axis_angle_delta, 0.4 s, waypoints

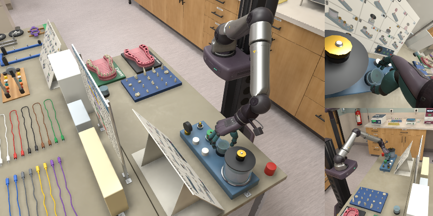R 357 526 91, 0 0 -100, 94 -33 0, 58, tips 15 10 124, 24 83 125, 6 83 125, -10 40 66, -22 39 59. Base. Camera 793 1079 923, -23 -70 -67, -94 35 -5

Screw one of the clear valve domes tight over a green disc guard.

position: -0.1 0.1 0.0; rotation: 0.73 -0.06 -0.68 0.1; gripper: 5.0; thumb: 0.0 0.6 0.0; index: 0.0 -0.5 0.0; middle: 0.0 -0.5 0.0; ring: 0.0 0.0 0.0; little: 0.0 0.0 0.0
base: 0.0 0.0 0.0
